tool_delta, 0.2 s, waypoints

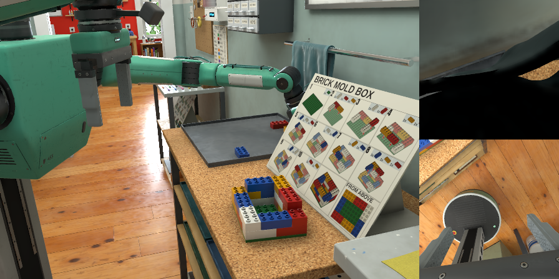R -166 145 585, 0 100 0, -18 0 -98, 110. L 323 415 1164, 41 91 -9, -26 2 -97, 62. Base. Camera 451, -2 33 94, 100 5 0

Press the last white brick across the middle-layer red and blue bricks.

R500500500 L505503475506513503490 B500500500
